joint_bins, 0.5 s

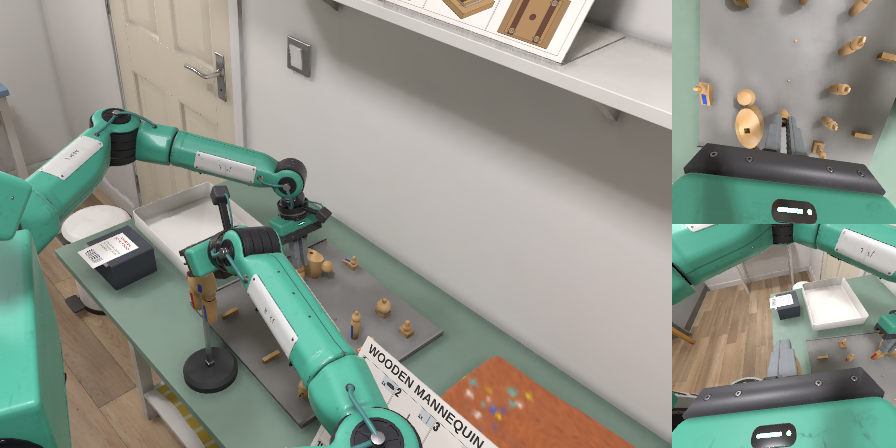R joints 93 11 -84 108 -70 39 -19, 384 229 1091, -28 80 -54, 94 33 0, 0. L joints 91 58 -102 87 -80 70 -47, 645 383 872, 6 -20 -98, -96 -29 0, 8. Torso joints 592. Base. Camera 247 -639 1795, 34 73 -60, 92 -39 5

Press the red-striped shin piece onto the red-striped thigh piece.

128 128 128 128 128 128 128 2 132 129 130 130 129 133 129 1 128 128 128 128
